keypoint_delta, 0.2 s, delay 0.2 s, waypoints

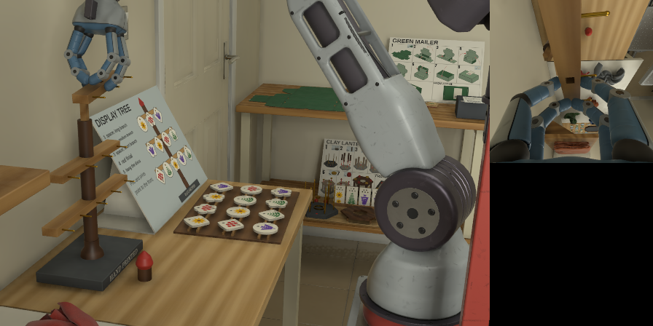R -268 222 1181, -8 94 -32, 97 0 -24, 25, tips 19 -21 147, 18 20 146, -18 6 142, -18 -7 142. Base. Camera 614, 1 30 95, 100 -2 0

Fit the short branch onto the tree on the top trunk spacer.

R491500506514500495484500503t500512496i500483494m500497499r500503499
